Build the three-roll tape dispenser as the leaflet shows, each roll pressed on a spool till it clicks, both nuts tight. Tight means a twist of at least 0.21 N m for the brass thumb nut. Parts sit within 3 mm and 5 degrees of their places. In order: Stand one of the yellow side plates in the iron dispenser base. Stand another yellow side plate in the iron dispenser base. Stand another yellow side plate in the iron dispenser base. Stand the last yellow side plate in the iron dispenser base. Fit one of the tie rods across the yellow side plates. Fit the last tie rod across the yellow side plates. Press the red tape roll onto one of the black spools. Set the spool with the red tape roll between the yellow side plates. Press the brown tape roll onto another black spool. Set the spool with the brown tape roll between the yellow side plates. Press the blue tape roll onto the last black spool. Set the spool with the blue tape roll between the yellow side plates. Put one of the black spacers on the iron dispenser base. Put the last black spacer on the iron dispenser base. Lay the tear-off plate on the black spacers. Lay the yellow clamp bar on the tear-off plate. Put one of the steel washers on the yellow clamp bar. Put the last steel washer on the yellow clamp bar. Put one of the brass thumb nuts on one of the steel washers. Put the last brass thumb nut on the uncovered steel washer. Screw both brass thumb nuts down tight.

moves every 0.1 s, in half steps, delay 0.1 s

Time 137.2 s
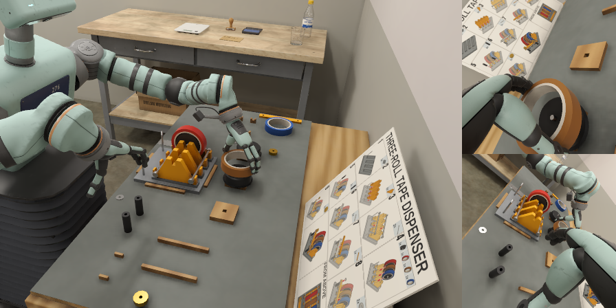C533 R451615393500600500554500584081t513473594i518605594m503606595e377584339 L514639450500600500428500570080t513513601i518405600m503407604e463621526

L497502503
L497508505498500499500
L497510505
L497510503498500501500
L497510503498502501500
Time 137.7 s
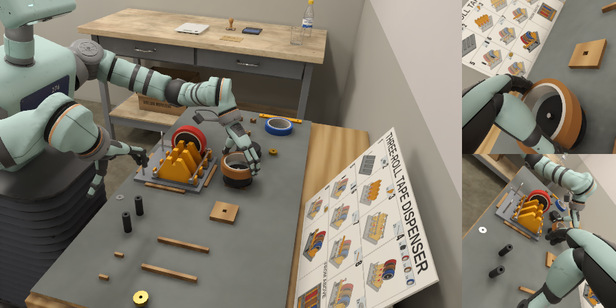C533 R451615393500600500554500584081t513473594i518605594m503606595e377585339 L514641450500600499428501569080t513513601i518405600m503407604e462623527

L499508502
L499508502
L496510501
L496518501
L499526502
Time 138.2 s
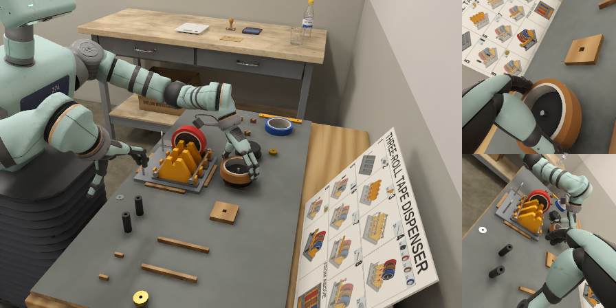C533 R451615393500600500554500584081t513473594i518605594m503606595e377585339 L514645450500600498429501570080t513513601i518405600m503407604e461625527

L499522502
L499512502
L497508503t498492502i499509503
L497512503
L499516502
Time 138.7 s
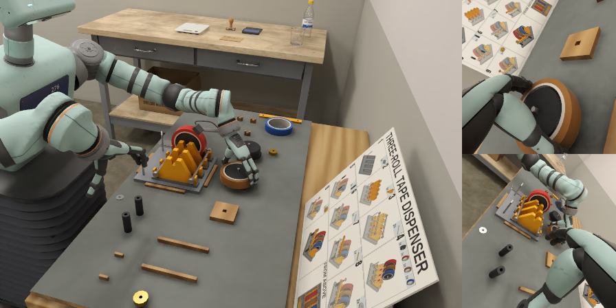C533 R450615393500600500554500584081t513473594i518605594m503606595e377584339 L514649450501600498429502570080t512513601i517405600m503407604e460628527

L499520502
L499520504
Lt502488503i500508503m500508501
hold
hold
L499518502
L499520502
L499522502
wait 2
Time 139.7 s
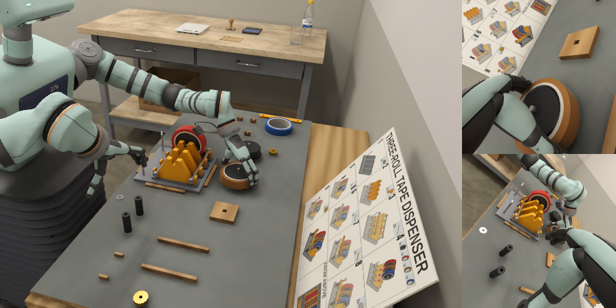C533 R450615394500600500554500584081t513473594i518605594m503606595e377585339 L514650450501600498429502570080t512513601i517404599m502406604e460628527

L501506502t501494502i500505502m501504501
L501492502t501500500i500500501m500500501
L499490502t500501499i500499499m500499499
L499490502498498501500t499501499i500498499m500498499
L497490505489498512500t497502499i500498498m500498498
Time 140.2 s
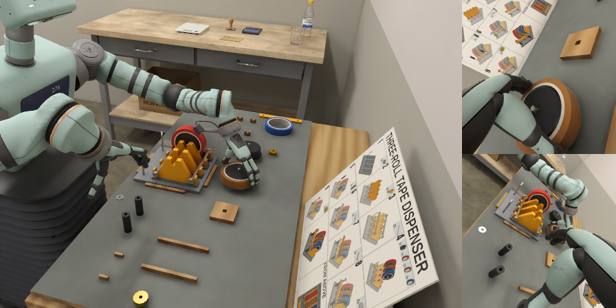C533 R451616393499600500554500584081t513473594i518605594m503606595e377585339 L514649450500600498429501570080t513514600i517402599m503405603e460628527

L498492507479500521500t499503499i500497498m500497498
L502498506476500526500t500509495i500491493m500490492
L504500505476500526500t502511494m500490492
L502500506476498526500t501509494i500494496
L500500506475498528500t501505496i500499500m501496497
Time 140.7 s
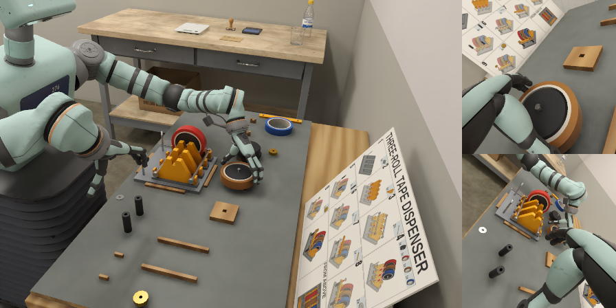C533 R451615393500600500554500584081t513473594i518605594m503606595e377584339 L514649450479596480428499569080t512524596i517394593m503395596e460629528

L500500506474500526500
L501500504476500526500
L501500504476498526500
L499500504478498525500
L499502504486500515500
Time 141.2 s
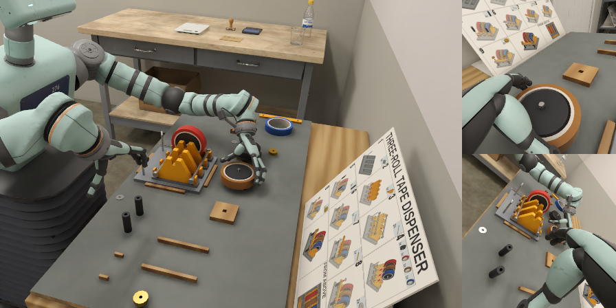C533 R451615393500600500554500584081t513473594i518605594m503606595e377584339 L514649451457580459428497569080t513527593i517394593m504393594e459631528

L499502502
L496500501500500500500
hold
hold
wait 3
L497496505
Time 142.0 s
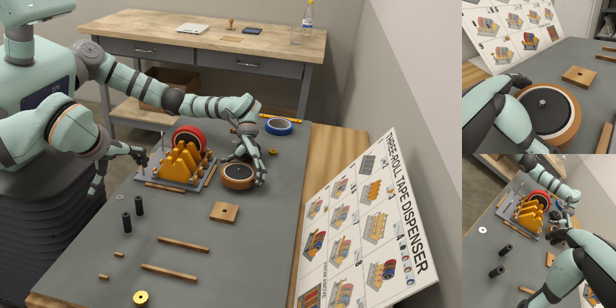C533 R451615393500600500554500584081t513473594i518605594m503606595e377584339 L514650451453577456428496569080t513527593i517394593m504393594e458632527

hold
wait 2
Lt500495504i500506505m500505504
hold
Li500507505m500505504
Li500507504m500505504
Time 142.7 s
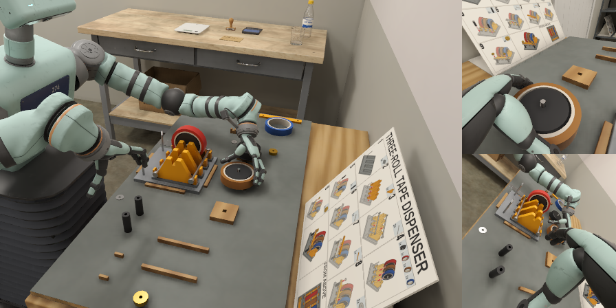C533 R451615393500600500554500584081t513473594i518605594m503606595e377584339 L514649451454577456428496569080t513524595i517398597m504396597e458632527

Li500503501m500505503
Lt500499501m500506504
Lt500497501i500501500m500506503
Lt500496502m500505503
Lt500495502
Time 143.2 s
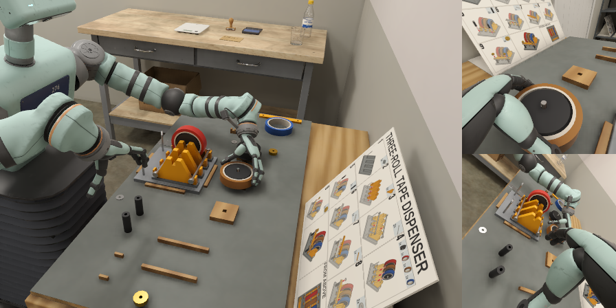C533 R451615393500600500554500584081t513473594i518605594m503606595e377584339 L514649451454577456428496569080t513521598i518401598m504404602e458632527

Lt500496502m500501500
hold
Lt500498501m500500499
Lt500498501
hold
Lt500498501
Lt500500501
Lt500497501i500504502m500503501
Lt501490503i500507503m500505501
Lt501493502i500505502m500503501
Lt500493502i500506503m500505502
hold
Lt500493502i500506503m500505502
Lt500492502i499507503m500505501
hold
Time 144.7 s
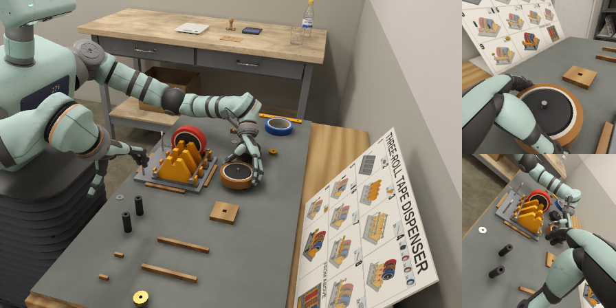C533 R451615393500600500554500584081t513473594i518605594m503606595e377584339 L514649451454577456428497569080t513512602i518403600m504405603e458631527

Lt499491502i499508503m500506501
L496498501
L498496501t499489502i500510503m500507501
L498492501t500487503
L498482501
L498468501
L498454501
L497458503
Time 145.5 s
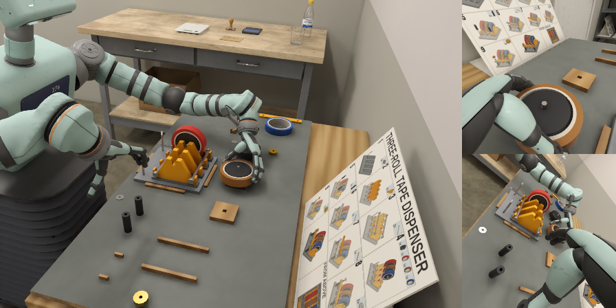C533 R451615393500600500554500584081t513473594i518605594m503606595e377585339 L514647451453577456428496569080t512513601i518405600m503406603e459630527

L497476505
hold
L498496501
hold
hold
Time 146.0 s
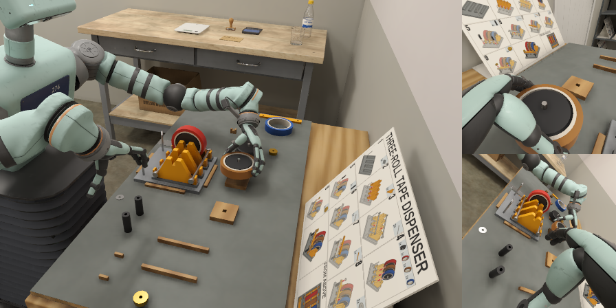C533 R451615393500600500554500584081t513473594i518605594m503606595e377585339 L514641451453577456428496569080t512513601i518405600m503406603e460628528

L496492501505498496500
L494488502512496490500
L492482502518494484500
L490478501523492481500
L489476499527490479500e508482498
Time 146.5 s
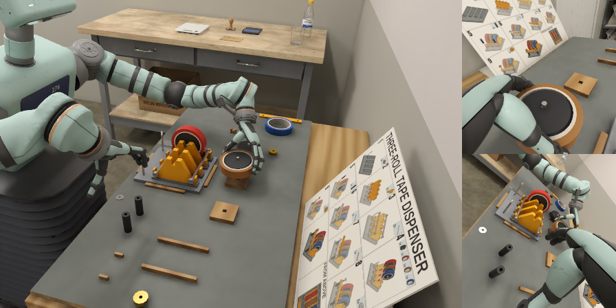C533 R451615393500600500554500584081t513473594i518605594m503606595e377584339 L513639451462585463425495566080t512513601i518405600m503406603e461626529

L489476499529490479500
L489478499530490481500
L489476499532490480500
L489476499532492480500
L490478501530492483500
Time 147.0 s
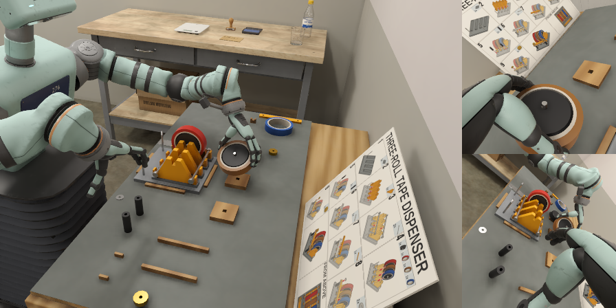C533 R451615393500600500554500584081t513473594i518605594m503606595e377585339 L512634451483598487418493557080t512513601i518405600m503406603e463619529

L489478499530490483500
L489478499532490482500t500486503i499507503
L489478499533490484500
L489478497533492486500
L489480497533492486500
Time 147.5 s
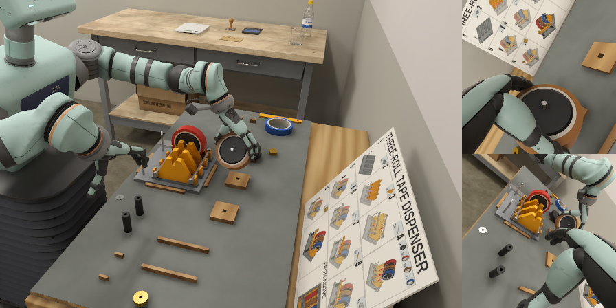C533 R451615393500600500554500584081t513473594i518605594m503606595e377585339 L510629451498599516412491546080t513512601i517404600m503406603e465610522

L491480498533490486500
L491480498533490486500
L489480499534490488500
L489480499535490490500
L491480498536490489500
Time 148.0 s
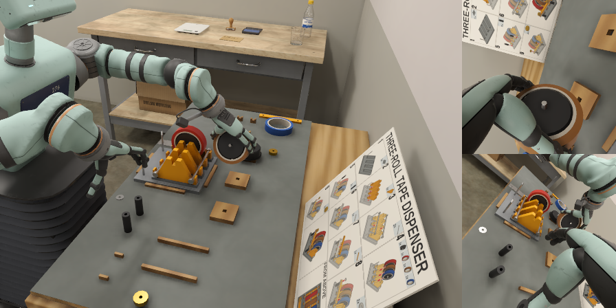C533 R451615393500600500554500584081t513473594i518605594m503606595e377585339 L508625451507588547407489535080t513512601i517404600m503406603e465600510

L491482498536492489500
L485482500533492492500
L462482505531492493500e487452470
L435484513525494493500t498487503i500509503m501507502e488418489
L413488522515496495500e485398505
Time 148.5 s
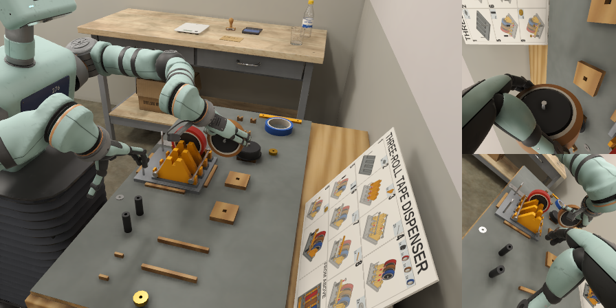C533 R451616393499600500554500584081t513473594i518605594m503606595e377585339 L502620452509567573404488523080t513512601i517404600m503405603e462591499

L398492528e477392507
L402496529e473406506
Re506502500 L415496523e471428500
L436498517499496504500e478456496
L458498513e489480497
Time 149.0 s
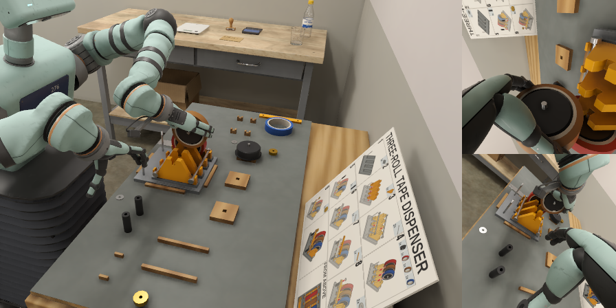C533 R450615393500600500554500584081t513473594i518605594m503606595e377584339 L479619458510564576403489522080t512513601i518405600m504406603e455564501

L479498506t500486503i499507503m500507501
hold
L495498504
hold
hold
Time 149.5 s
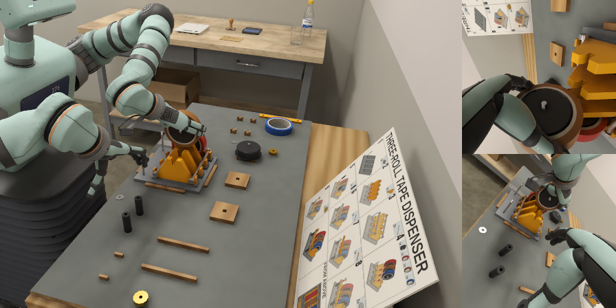C533 R451615393500600500554500584081t513473594i518605594m503606595e377585339 L475619459508564576403488521080t512512602i518404600m504405603e453560500

L498498501504500499500
L496502501506500498500e495502483
L496510501504500499500e496502487
L496518501t501487503e500510487
L499528502e505518490
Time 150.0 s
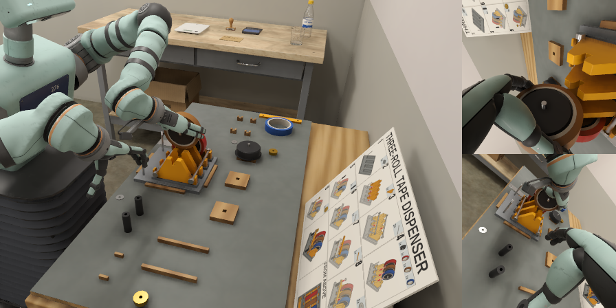C533 R450615393500600500554500584081t513473594i518605594m503606595e377584339 L474621459509561578403488520080t512512602i518404600m504405603e452560498

L499534504e511526495
L499542502500502500500
L496544501
L497538503
L499528502
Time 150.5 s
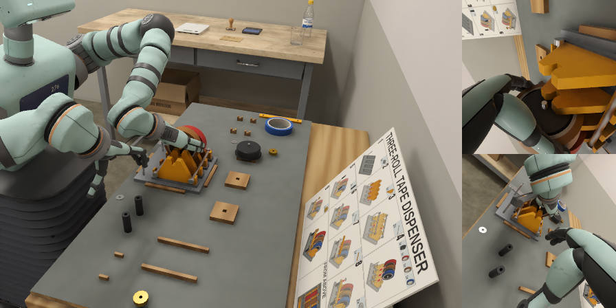C533 R451615393500600500554500584081t513473594i518605594m503606595e377584339 L475633459509561579403488521080t513512602i518404600m504406603e454566495

L499516502
L499506504
L497502505
Lt498486503
hold
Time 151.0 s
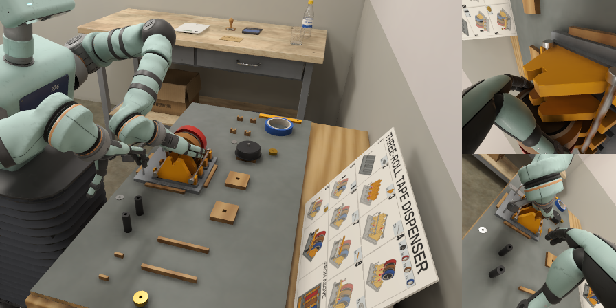C533 R450615393500600500554500584081t513473594i518605594m503606595e377584339 L475637459509561579403488521080t513512602i517404600m504406603e455569495

L499498502
hold
L499498502
R498496501 Lt501490503i500506503m500505501
R494496487 Lt500497501i500502501m500502500
R490496472 Lt500501500i500499500m500499500
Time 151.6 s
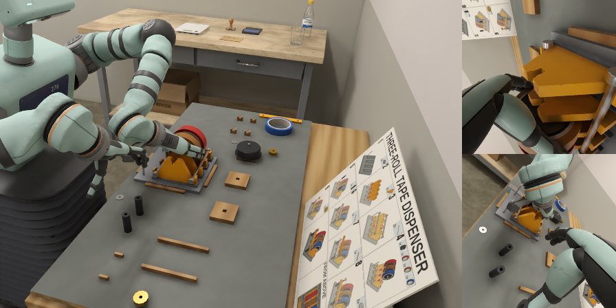C533 R450615393500600500554500584081t513473594i518605594m503606595e377584339 L475637459509561579403488521080t511513601i517403600m504405603e455569495

R487496456 Lt500502499i500499499m500498499
R485496448 Li500498498m500497498
R484496455 Lt498502499i500498498m500497498
R488496466 Lt500505497i500494495m500493495
R492498481 Lt502510495i500492494m500491494
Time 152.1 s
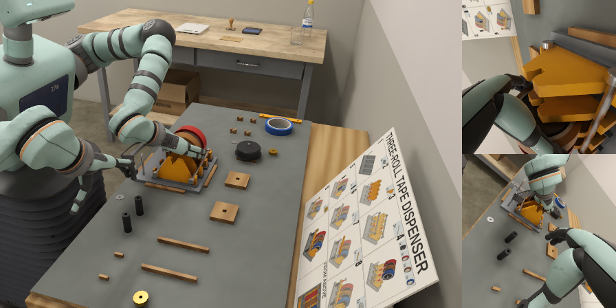C533 R447615381500600500554500584081t513473594i518605594m503606595e369582338 L475637459509561579403488521080t511515601i518401598m503402601e455569495

Lt501510494i500494496
Li500498499m500496497
L499494502t500504497
R499496502 L499482502t501502498
L497466503
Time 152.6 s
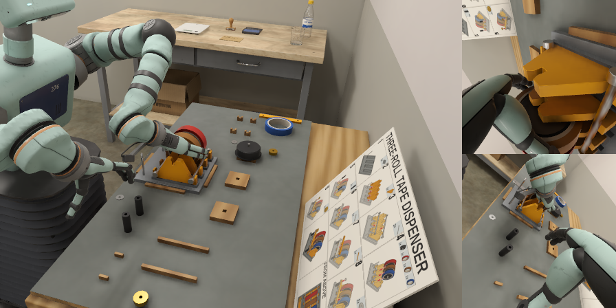C533 R447615379500600500554500584081t513473594i518605594m503606595e367581338 L475637459509561579403488521080t512525595i518395594m503394595e455569495

L497446503e493476511
L502434506498500499500e495472518
L524444526492500500500
L548464550484498503500
L566484568478498502500
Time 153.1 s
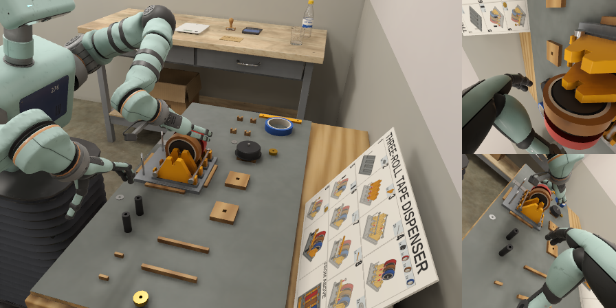C533 R447615379500600500554500584081t513473594i518605594m503606595e367582338 L478623463509565575403488522080t513526593i518395594m503394595e454562502

L575498576475500501500
L575508578475500501500e529558619
L575514576475500501500e520568611
L573518576475498501500
L572520574473498502500
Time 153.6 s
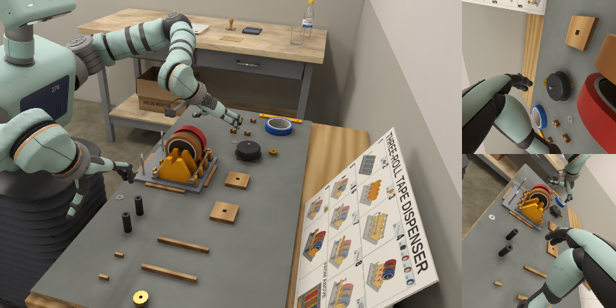C533 R447615379500600500554500584081t513473594i518605594m503606595e367582338 L499626482506581558403491523080t513526593i518395594m503394595e462572533

L574520574473500502500
L573522576475500501500
L573522576475500501500
L572522575473500502500
L572524575473500502500
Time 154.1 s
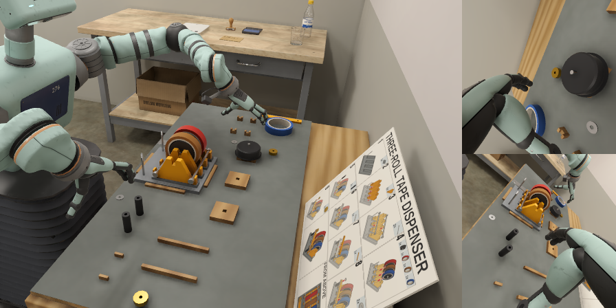C533 R447615379500600500554500584081t513473594i518605594m503606595e367582338 L520632502503593537403494524080t513526593i518395594m503394595e459585555

L572524575473500502500
L574522574473500502500
L573522570473500502500
L571524569473500502500
L565522564475498501500
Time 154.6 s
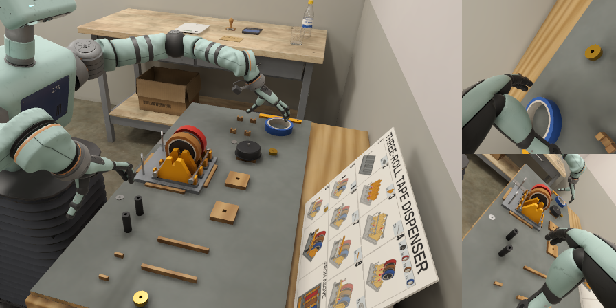C533 R447615379500600500554500584081t513473594i518605594m503606595e367582338 L541639522500599514403497524080t513526593i518395594m503394595e456593564

L553516551481498499500
L537510535487500498500
L517506516491500498500
L502500501
hold
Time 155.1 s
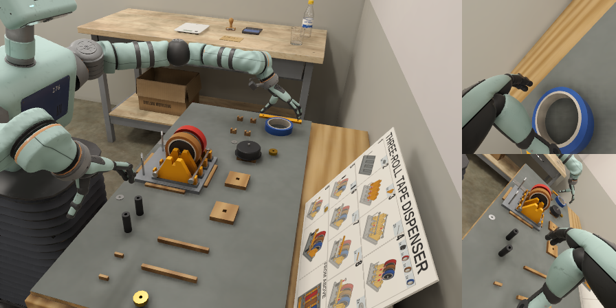C533 R447615379500600500554501584081t513473594i518605594m503606595e367582338 L552643532500600500403500524080t513526593i518395594m503394595e458599560

hold
hold
hold
L497496497
R499498502
hold
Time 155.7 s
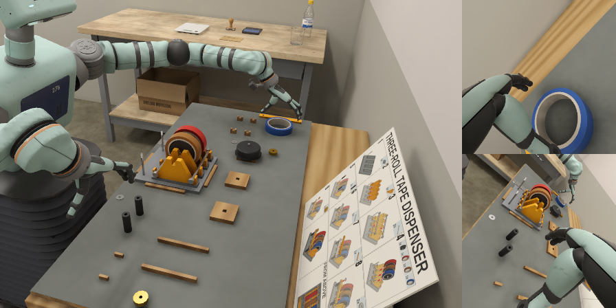C533 R447615379500600500554500584081t513473594i518605594m503606595e367582338 L552643532500600500403500524080t513526593i518395594m503394595e458599559

hold
hold
L496510499
L495524497
L496532499
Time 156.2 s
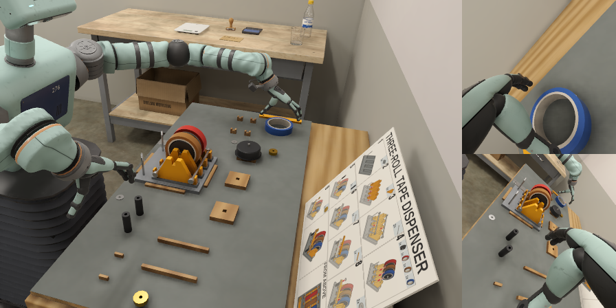C533 R447615379500600500554500584081t513473594i518605594m503606595e367582338 L551645531500600500403500524080t513526593i518395594m503394595e458600559

L496534501
L496526501
L496518501
hold
L496500499
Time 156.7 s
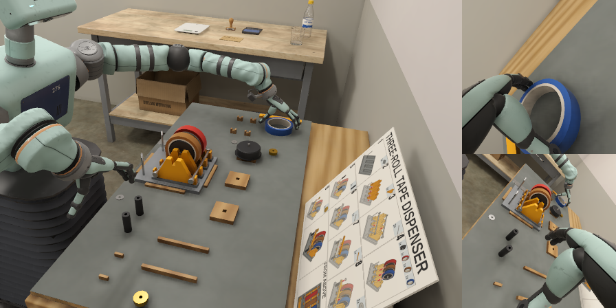C533 R447615379500600500554500584081t513473594i518605594m503606595e367582338 L551653531500600500403500524080t513526593i518395594m503394595e458604559

hold
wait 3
L497496503
hold
hold
hold
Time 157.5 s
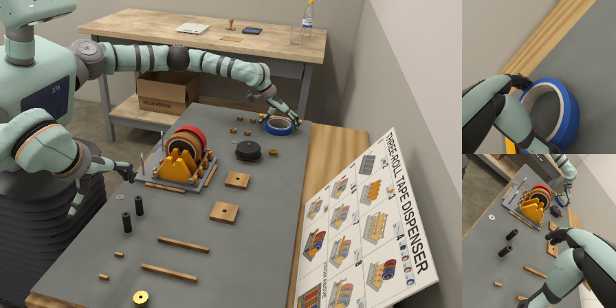C533 R447615379500600500554500584081t513473594i518605594m503606595e367582338 L551653531500600500403500524080t513526593i518395594m503394595e458604559

Lt500497503i500505504m500506504
hold
Li500505504m500506504
Lt500497502i500507504m500505504
Li500505503m500505503
Lt500497501i500501500m500506503
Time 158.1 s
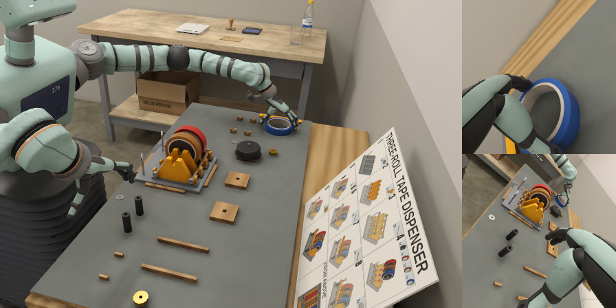C533 R447615379500600500554500584081t513473594i518605594m503606595e367582338 L551653531500600500403500524080t513522597i518401599m503401601e458604559

Lt500497502m500506503
Lt500496502m500505503
Lm500502501
Lm500500499
L498496501t500497501i500503501m500503500
Lt500492503i500507503m500506501
Lt500487504i500509504m500508502
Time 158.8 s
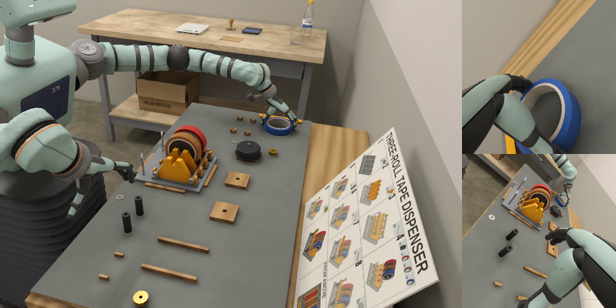C533 R447615379500600500554500584081t513473594i518605594m503606595e367582338 L551653531500600500403500524080t513517599i518402599m504406603e458604559

hold
Lt500487504i500507503m500508502
Lm500509502
L496490501e504492493
L496476501
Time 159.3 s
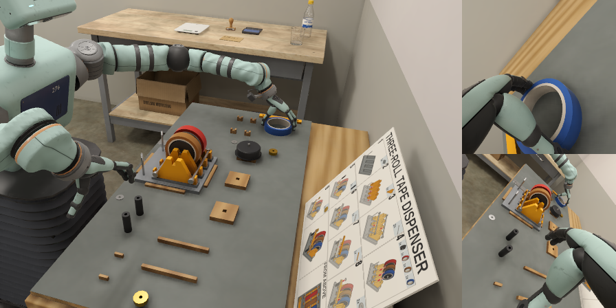C533 R447615379500600500554500584081t513473594i518605594m503606595e368582338 L551653531500600500403500524080t513514601i518405600m503407604e458604559

L491462490
L479456471
L466456450
L455464434
L450470423t499490503i499508503m501510502
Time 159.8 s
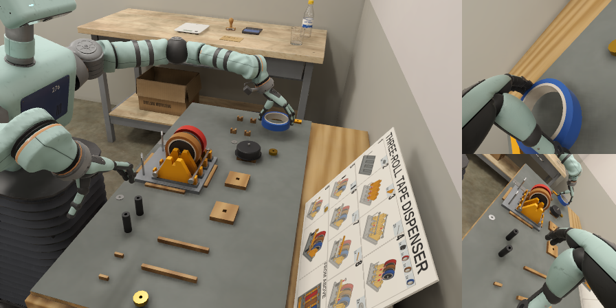C533 R447615379500600500554500584081t513473594i518605594m503606595e367582338 L546644523500600500403500524080t513514601i518405600m503407604e457598562

L449472421
L449474421
L449476419
L449480419e515484473
L449484419
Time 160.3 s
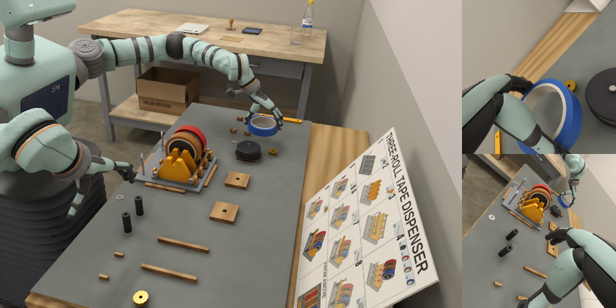C533 R447615379499600500554501584081t513473594i518605594m503606595e367582338 L534638504501600500403500524080t513515601i518405600m503407604e457594561

L451490425
L458494435
L470500457
L483510478
L492512494
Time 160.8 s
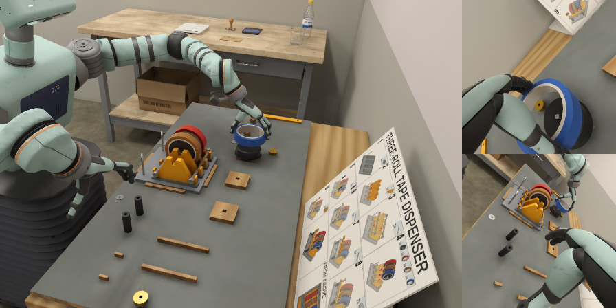C533 R447615379500600500554500584081t513473594i518605594m503606595e368582338 L522637485500600500403500524080t513515601i518405600m503407604e460591555

Lt498489502
L498498501
hold
hold
L499504502
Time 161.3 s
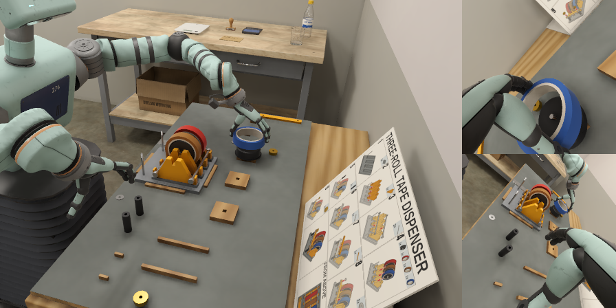C533 R447615379500600500554500584081t513473594i518605594m503606595e367582338 L522639484500600500403500524080t513513601i518405600m503407604e460592554

L501510502
L501514502499502498500
L501514502t498492502i500509503m501511501
L501510502499500498500
L498508501
